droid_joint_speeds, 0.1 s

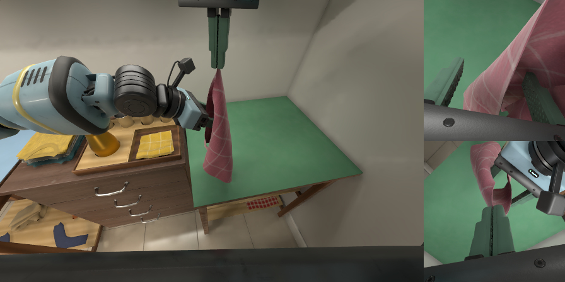R joints 146 9 -84 72 116 -109 -96, 476 -18 414, 0 0 -100, 26 97 0, 1. L joints 121 37 -89 116 76 -39 23, 507 -19 254, 35 -74 -57, -90 -43 0, 70. Torso joints 410. Base. Camera 190 -1 513, 66 -1 -75, -2 -100 0

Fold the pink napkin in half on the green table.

[0.00, 0.00, 0.00, 0.00, 0.00, 0.00, 0.00, 1.00, 0.00, 0.00, 0.00, 0.00, 0.00, 0.00, 0.00, 0.36, 0.000, 0.000, 0.000, 0.00]
